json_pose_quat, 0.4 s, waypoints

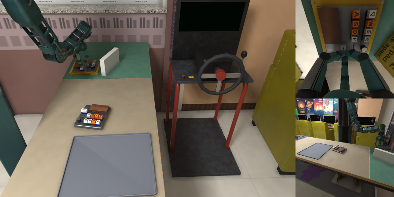R 385 286 864, 1 0 -100, 41 -91 0, 0, tips 0 -6 152, 6 3 152, -5 3 152. Base. Camera -61 -949 1495, 50 64 -58, 79 -62 1
{"arm": {"position": [0.385, 0.286, 0.864], "rotation": [0.001, 0.977, 0.212, 0.003], "gripper": 0.000, "thumb": [0.000, -0.006, 0.152], "index": [0.006, 0.003, 0.152], "middle": [-0.005, 0.003, 0.152]}, "base": [0.000, 0.000, 0.000]}

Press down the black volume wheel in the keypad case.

{"arm": {"position": [0.422, 0.262, 0.861], "gripper": 0.031, "thumb": [0.000, -0.024, 0.152], "index": [0.021, 0.012, 0.153], "middle": [-0.021, 0.012, 0.153]}}
